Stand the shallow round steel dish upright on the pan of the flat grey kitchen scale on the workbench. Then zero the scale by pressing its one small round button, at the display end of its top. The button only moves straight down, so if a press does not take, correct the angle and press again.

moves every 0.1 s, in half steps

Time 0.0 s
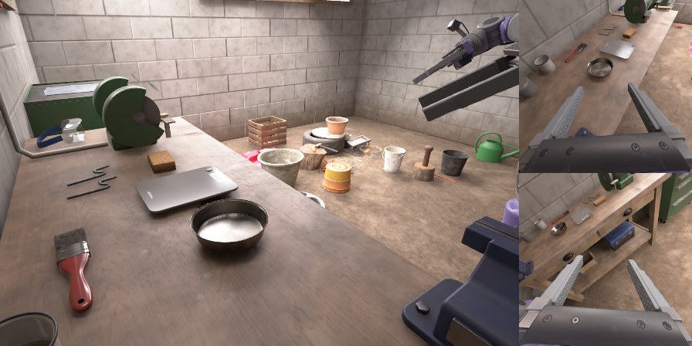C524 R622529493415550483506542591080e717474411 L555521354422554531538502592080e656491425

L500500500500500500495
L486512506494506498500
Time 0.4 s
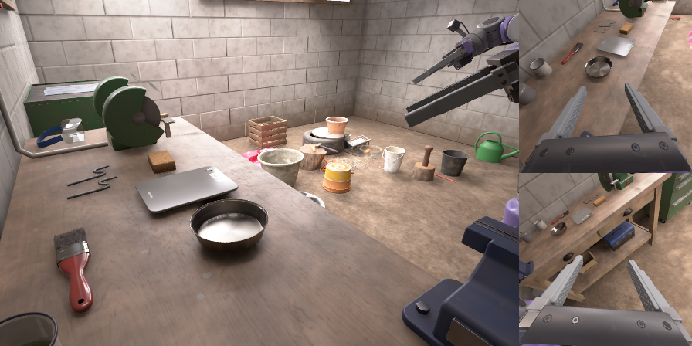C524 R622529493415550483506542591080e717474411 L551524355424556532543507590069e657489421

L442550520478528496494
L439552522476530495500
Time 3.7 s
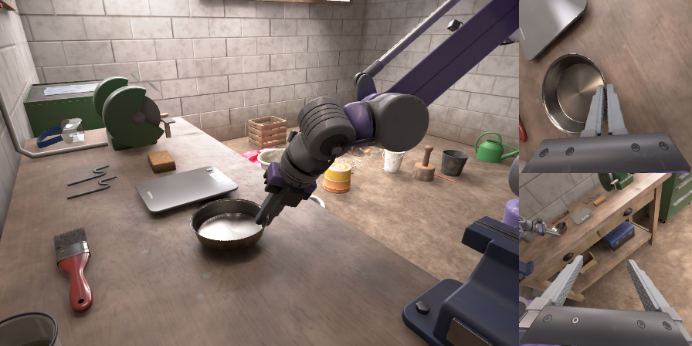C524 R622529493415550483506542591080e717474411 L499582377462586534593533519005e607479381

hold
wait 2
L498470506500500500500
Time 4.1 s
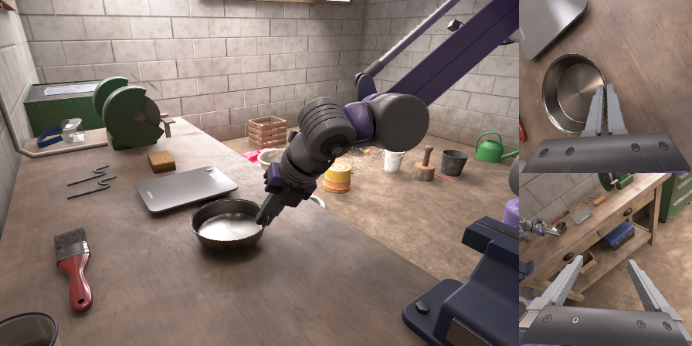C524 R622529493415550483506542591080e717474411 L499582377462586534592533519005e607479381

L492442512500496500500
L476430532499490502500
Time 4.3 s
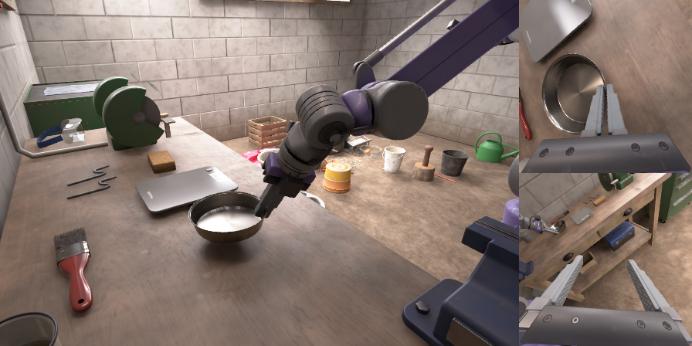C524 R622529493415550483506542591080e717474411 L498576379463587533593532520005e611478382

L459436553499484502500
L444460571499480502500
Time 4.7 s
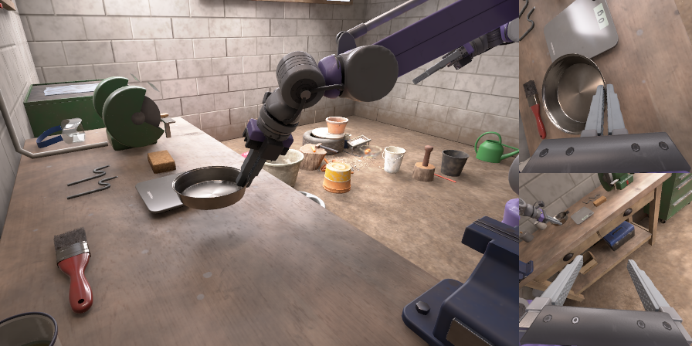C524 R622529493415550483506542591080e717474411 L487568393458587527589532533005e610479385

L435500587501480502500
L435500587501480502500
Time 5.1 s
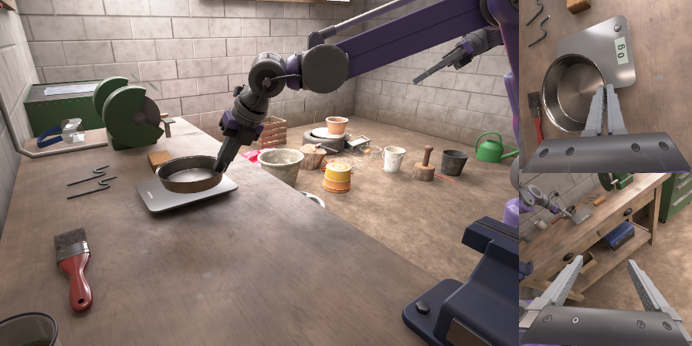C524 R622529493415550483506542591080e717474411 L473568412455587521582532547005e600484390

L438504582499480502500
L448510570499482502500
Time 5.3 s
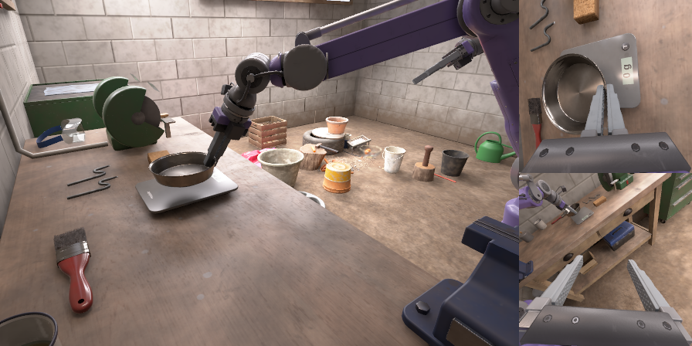C524 R622529493415550483506542591080e717474411 L466569421453587517579532553005e594488393

L461516555501486502500
L478510531
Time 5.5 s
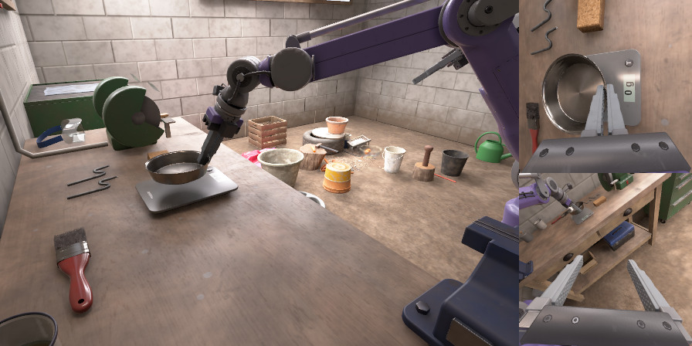C524 R622529493415550483506542591080e717474411 L461571428452587514575532557005e589492396

L493502508499498502500
hold
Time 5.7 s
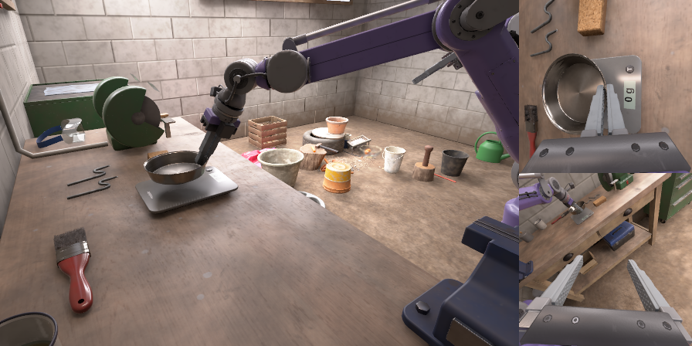C524 R622529493415550483506542591080e717474411 L460571429452587514575532558005e588492397

hold
hold
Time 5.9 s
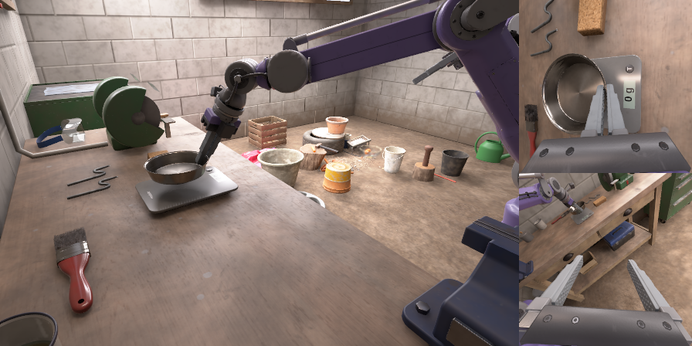C524 R622529493415550483506542591080e717474411 L460571429452587514575532558005e588492397

hold
L502516494499500504500
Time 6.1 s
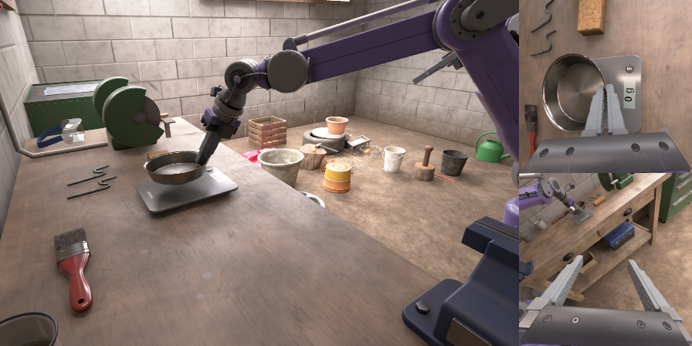C524 R622529493415550483506542591080e717474411 L460572429452587514575532558005e588492397

L500532492498500506500
L500532494
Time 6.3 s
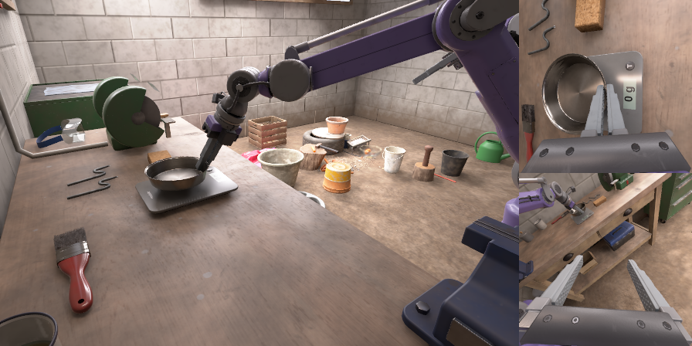C524 R622529493415550483506542591080e717474411 L460576428450586514574534558005e588493397

L501520498499500502500
L500510500
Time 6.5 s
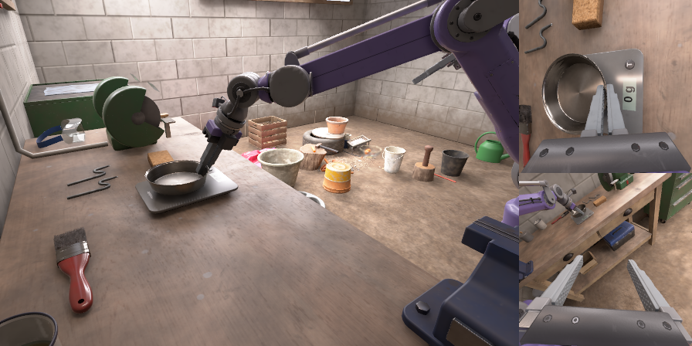C524 R622529493415550483506542591080e717474411 L460578428450586514574534558005e588493397

L500504500500500500525
hold
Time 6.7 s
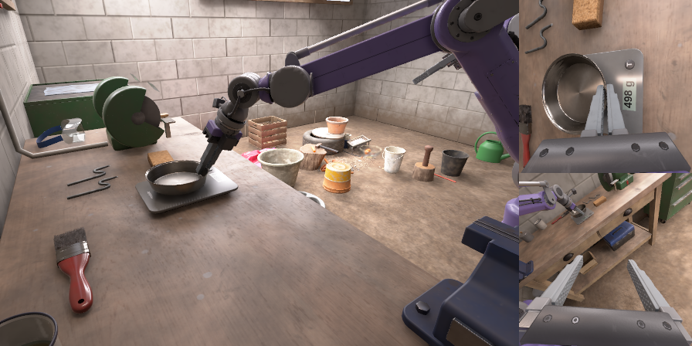C524 R622529493415550483506542591080e717474411 L460578428450585514574534558005e588493397

L500504500500500500500
hold
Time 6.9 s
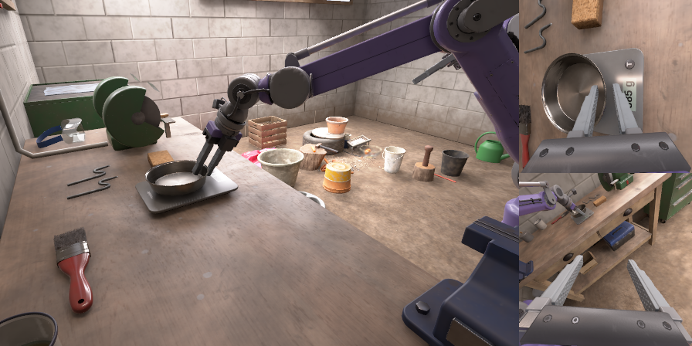C524 R622529493415550483506542591080e717474411 L460579428450585514574534558030e588493397

hold
hold
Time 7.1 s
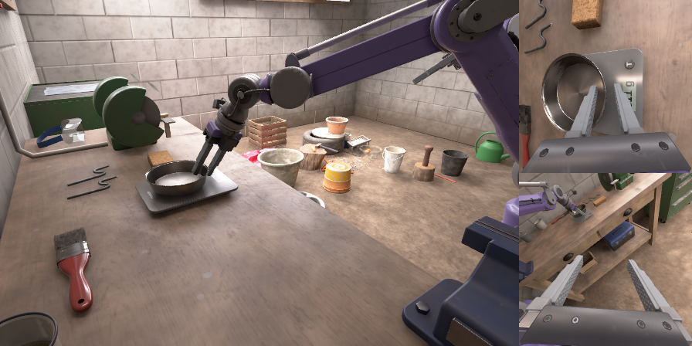C524 R622529493415550483506542591080e717474411 L460578428450585514574534558030e588493397

hold
hold
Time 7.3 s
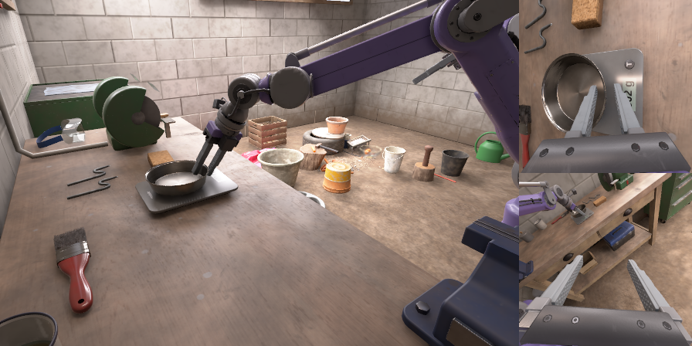C524 R622529493415550483506542591080e717474411 L460578428450585514574534558030e588493397

L511482497505498497500
L522462496510496495500
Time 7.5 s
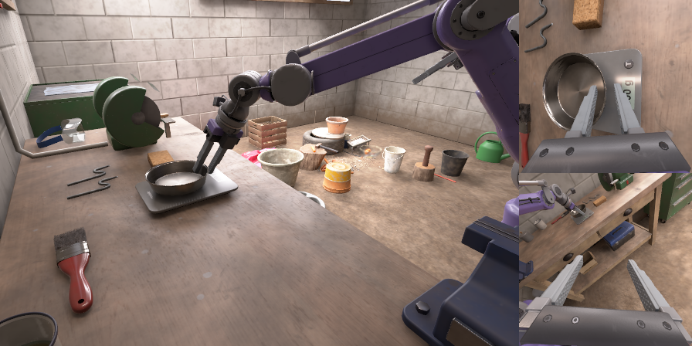C524 R622529493415550483506542591080e717475411 L462576427451586515574532560030e589492396

L528452496517492492500
L529456502522488490485
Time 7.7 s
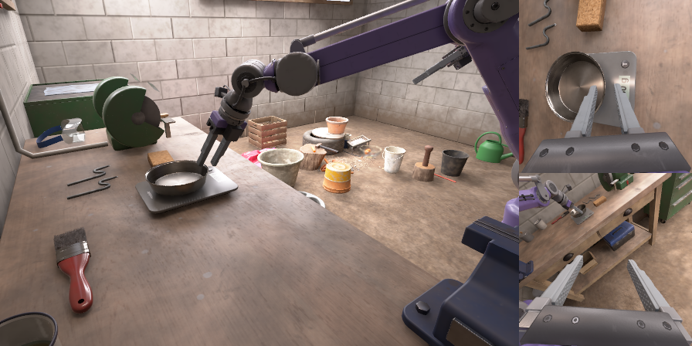C524 R622529493415550483506542591080e717474411 L464572427452586518573527563030e592490395

L523468521527486487500
L515482540527486487473
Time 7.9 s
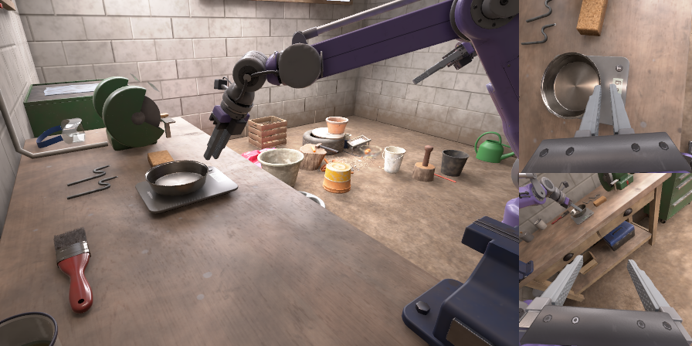C524 R622529493415550483506542591080e717474411 L467567430456586526570515570008e594488394

L508496550527488487500
L504504551524488488500
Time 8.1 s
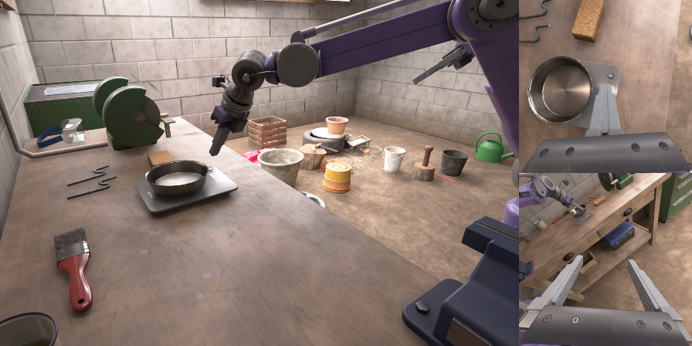C524 R622529493415550483506542591080e717474411 L468567436459585532567504574000e593489395

L499504531515492492500
L499502510505498497500
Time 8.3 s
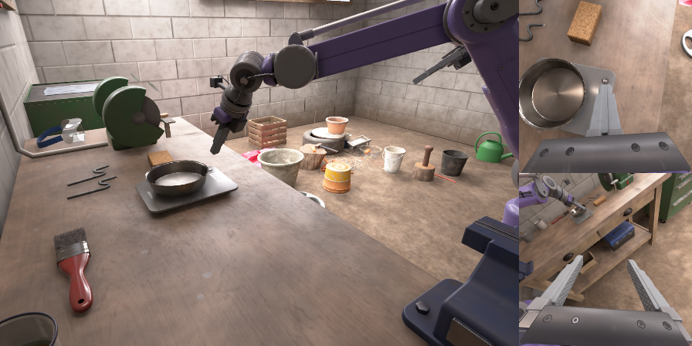C524 R622529493415550483506542591080e717474411 L468568439460585535565500576000e592490395

hold
hold
L483516514
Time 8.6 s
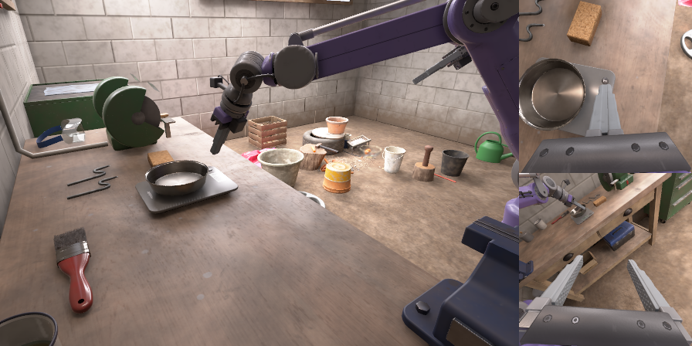C524 R622529493415550483506542591080e717474411 L468568439460585535565500576000e592490395

L469534526
L469544528
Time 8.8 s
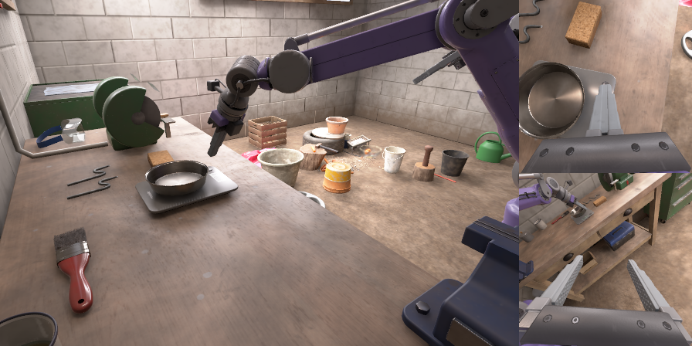C524 R622529493415550483506542591080e717474411 L465571441460585535565500576000e588493397

L477546520
L489538509
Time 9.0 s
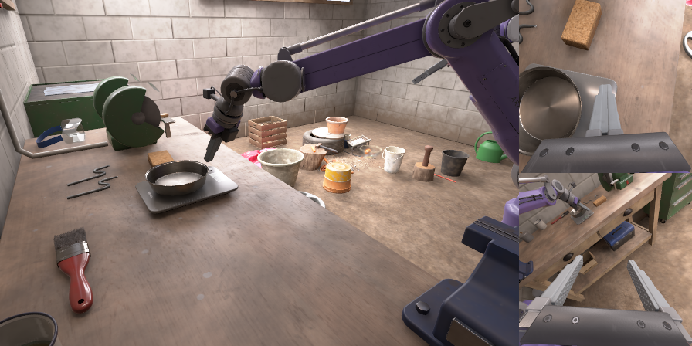C524 R622529493415550483506542591080e717474411 L462576444460585535565500576000e584496398

L497528503
L500522500
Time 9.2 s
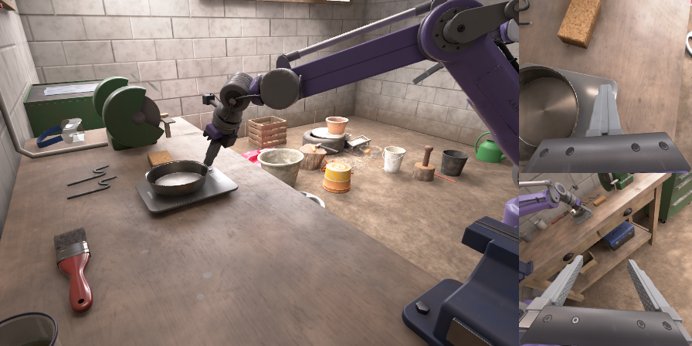C524 R622529493415550483506542591080e717474411 L462580444460585535565500576000e583497398

L500518500
L500510500
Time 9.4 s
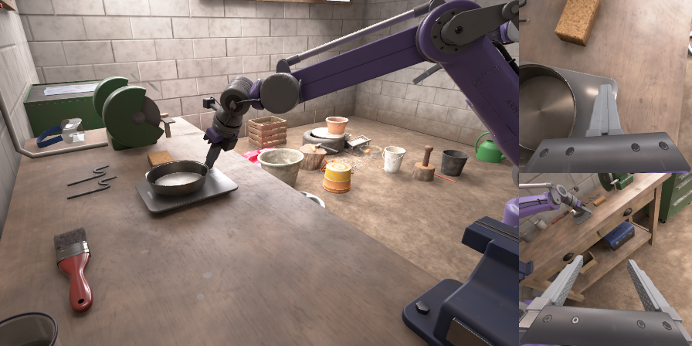C524 R622529493415550483506542591080e717474411 L462581444460585535565500576000e583498398

hold
hold
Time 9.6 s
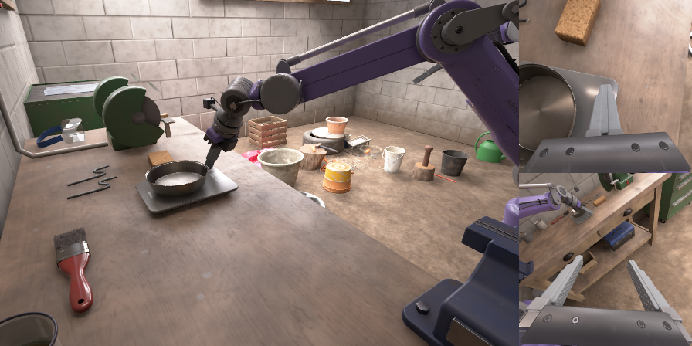C524 R622529493415550483506542591080e717474411 L462581444459584535565500576000e583498398

L500478500
L503450497500500500513
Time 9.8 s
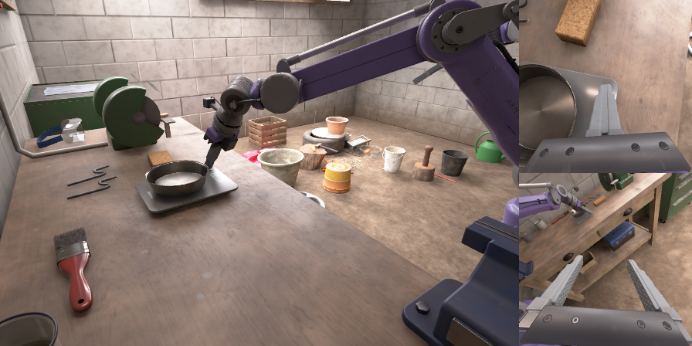C524 R622529493415550483506542591080e717475411 L461580444460585535565500576000e583497398

L511426491500500500500
L522414482500500500540
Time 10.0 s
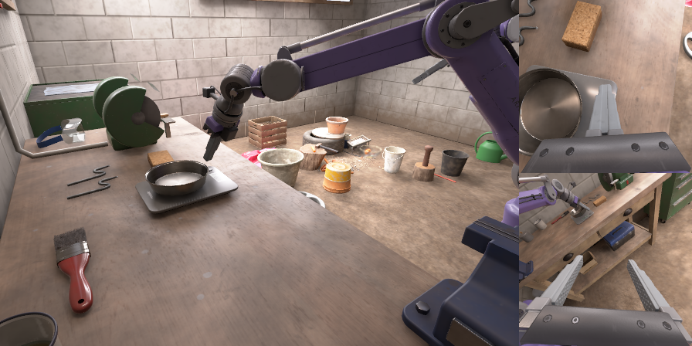C524 R622529493415550483506542591080e717475411 L462572443460585535565500576000e586495397

L534416470500500500540
L542424464500500500540
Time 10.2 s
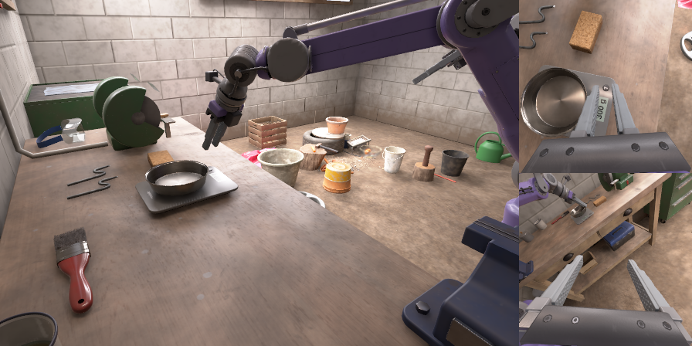C524 R622529493415550483506542591080e717474411 L466563440460585535565500576029e591490396

L539438466500500500540
L531452472500500500536
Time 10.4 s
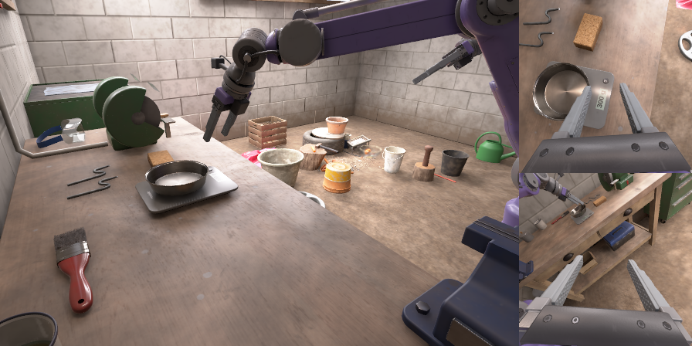C524 R622529493415550483506542591080e717474411 L470557437460585535565500576051e597486394

L517474484
hold
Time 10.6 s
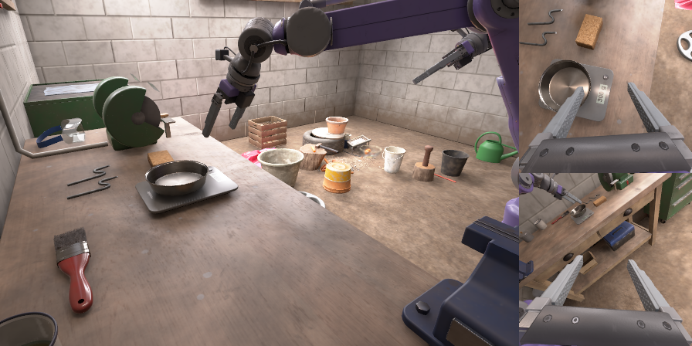C524 R622529493415550483506542591080e717474411 L473552434460585535565500576080e599485393

L500500500
hold
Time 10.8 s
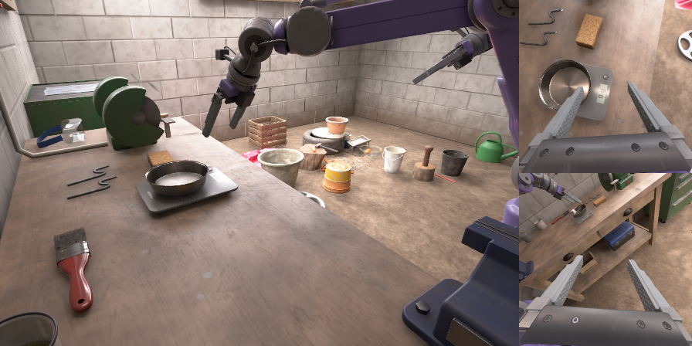C524 R622529493415550483506542591080e717474411 L473552434460585535565500576080e599484393

hold
hold
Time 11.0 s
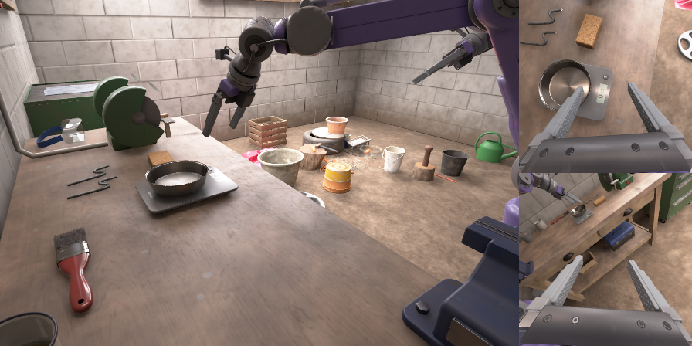C524 R622529493415550483506542591080e717474411 L473552434460585535565500576080e600484393

hold
hold
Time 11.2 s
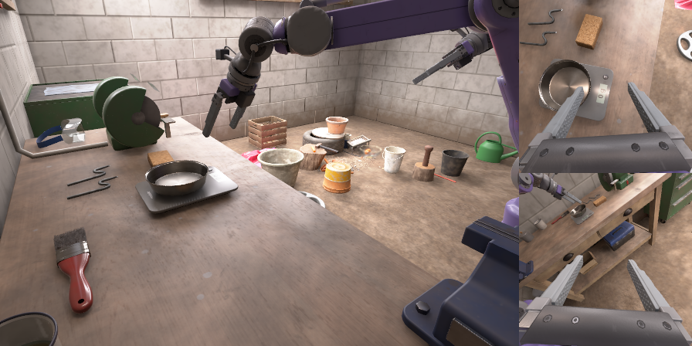C524 R622529493415550483506542591080e717474411 L473552434460585535565500576080e600484393

hold
hold
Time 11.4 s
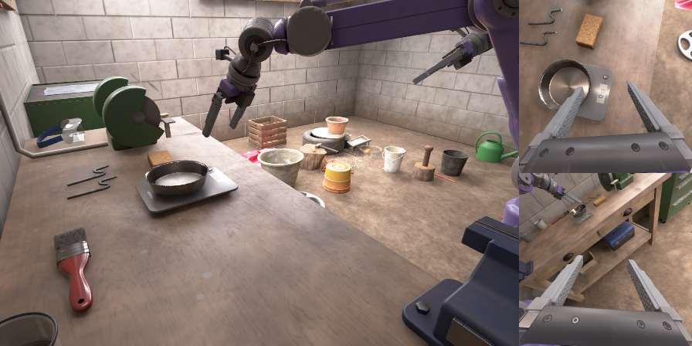C524 R622529493415550483506542591080e717474411 L473552434460585535565500576080e599484393

hold
hold
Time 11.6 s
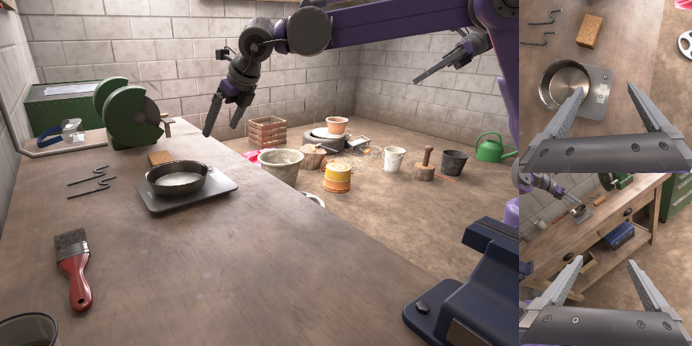C524 R622529493415550483506542591080e717474411 L473552434460585535565500576080e599484393

done
